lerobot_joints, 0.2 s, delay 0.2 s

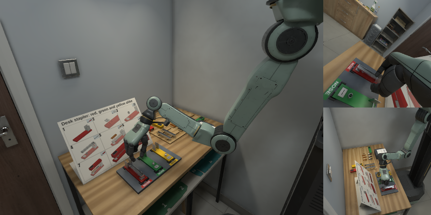R joints -21 13 103 35 -96 -56, 490 295 863, 2 3 -100, 5 100 3, 13, tips 20 34 148, 20 79 150, 8 52 89, -13 49 79. Torso joints 647. Base. Camera -30 630 1383, 66 -63 -41, -70 -71 -2
{"j1.pos": -21.3, "j2.pos": 12.7, "j3.pos": 103.3, "j4.pos": 34.8, "j5.pos": -95.6, "j6.pos": -56.2, "grip.pos": 11, "thumb_x.pos": 19.6, "thumb_y.pos": 33.7, "thumb_z.pos": 148.4, "index_x.pos": 20.4, "index_y.pos": 78.9, "index_z.pos": 150.4, "middle_x.pos": 8.1, "middle_y.pos": 52.4, "middle_z.pos": 89.0, "ring_x.pos": -13.3, "ring_y.pos": 48.6, "ring_z.pos": 79.4, "t1.pos": 646.8, "forward.pos": 0.0, "left.pos": 0.0, "turn_left.pos": 0.0}

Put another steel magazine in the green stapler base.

{"j1.pos": -7.9, "j2.pos": 12.7, "j3.pos": 104.7, "j4.pos": 38.3, "j5.pos": -102.0, "j6.pos": -67.0, "grip.pos": 11, "thumb_x.pos": 19.8, "thumb_y.pos": 33.4, "thumb_z.pos": 148.4, "index_x.pos": 20.3, "index_y.pos": 78.4, "index_z.pos": 150.3, "middle_x.pos": 8.2, "middle_y.pos": 52.1, "middle_z.pos": 88.9, "ring_x.pos": -13.2, "ring_y.pos": 48.6, "ring_z.pos": 79.1, "t1.pos": 646.8, "forward.pos": -0.1, "left.pos": 0.0, "turn_left.pos": 0.0}
